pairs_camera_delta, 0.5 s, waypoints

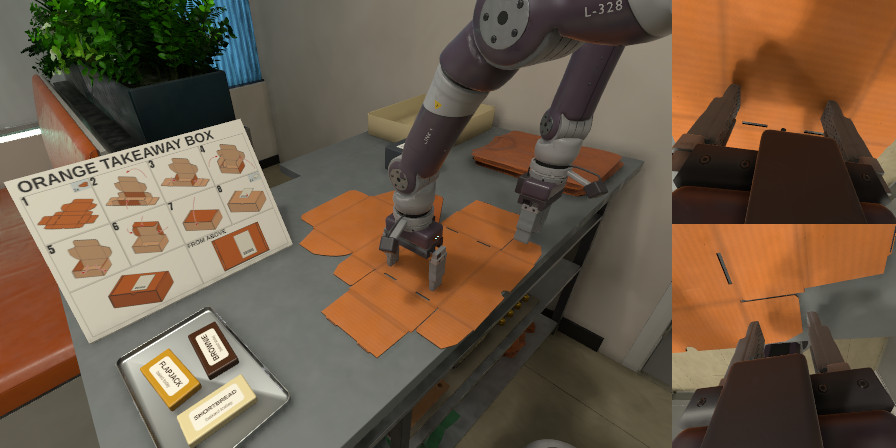R 405 15 755, -2 86 51, 74 -33 59, 50. L 153 91 713, 13 79 60, 67 37 -64, 93. Base. Camera 498, -7 -83 -56

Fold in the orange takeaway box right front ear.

R: position x=+3 y=+5 z=-1 rotation rx=-0.4 ry=+0.1 rz=-0.2 grip=-1 | L: position x=+2 y=+10 z=+5 rotation rx=+0.1 ry=+0.5 rz=-0.4 grip=+1 | base forward=+0 left=+0 turn_left=+0.0
